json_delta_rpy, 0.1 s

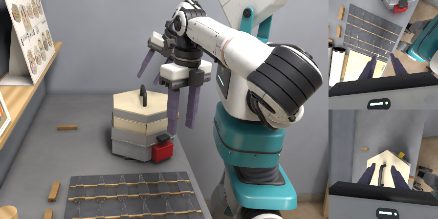R 385 -190 1129, 43 -15 -89, -90 -13 -41, 57. L 279 220 1137, 0 -1 -100, -77 -64 0, 53. Base. Camera 342 937 1493, -2 -92 -40, -100 -1 7

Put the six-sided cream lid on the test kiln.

{"right": {"position": {"x": 6.1, "y": -25.6, "z": -5.4}, "rotation": {"roll": 0.8, "pitch": 2.5, "yaw": 0.1}, "grip": 0.63}}
